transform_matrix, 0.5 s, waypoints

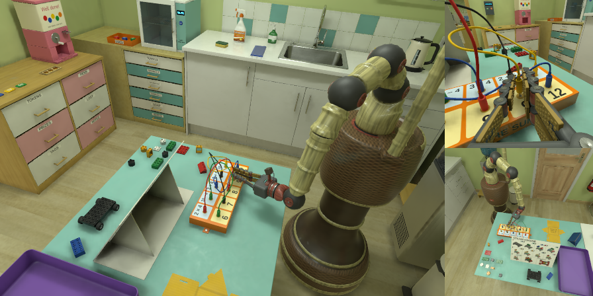R 550 353 80, 91 -37 -19, -37 -93 0, 12. Base. Camera 356 1229 887, 23 -76 -60, -94 -33 6
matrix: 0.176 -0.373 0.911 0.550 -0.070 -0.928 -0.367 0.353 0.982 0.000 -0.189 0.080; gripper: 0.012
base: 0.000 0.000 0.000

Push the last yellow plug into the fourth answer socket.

matrix: 0.170 -0.371 0.913 0.551 -0.066 -0.929 -0.365 0.353 0.983 0.002 -0.182 0.074; gripper: 0.000
